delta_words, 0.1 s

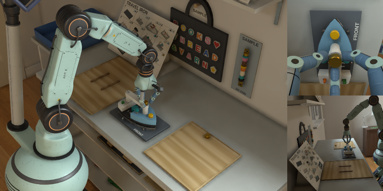R 13 1121 1373, 0 100 0, -98 0 -21, 30, tips 0 -23 147, 20 12 147, -20 11 147. Base. Camera 1261, 0 62 78, 100 0 0

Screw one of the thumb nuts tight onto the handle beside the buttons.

R down 1 cw 1 tipright 1 close 6t500505500i496497500m504498500
